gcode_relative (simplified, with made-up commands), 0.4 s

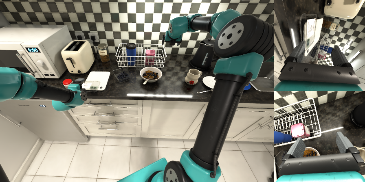R 694 -568 259, 59 -34 -73, -50 -86 0, 94. L 678 75 87, 85 -41 -33, 30 -14 94, 80. Camera 44 -32 593, 64 -28 -71, -40 -92 0

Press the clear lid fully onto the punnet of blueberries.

T2 G91 G1 X1.7 Y-0.8 Z-6.1
